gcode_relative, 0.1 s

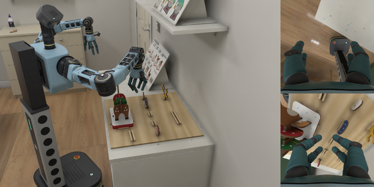R 387 -397 170, 0 1 -100, 100 1 0, 26, tips 19 -21 131, 19 21 131, -19 21 131, -19 -21 131. L 459 278 218, 0 0 -100, 0 -100 0, 112, tips 19 66 131, 19 -66 131, -19 -66 131, -19 66 131. Base. Camera -449 -1502 878, 54 70 -47, 78 -62 -2

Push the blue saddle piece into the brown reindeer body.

T1 G91 G1 X15.3 Y1.9 Z-14.0 A0.0 B0.1 C-6.7 S26.1
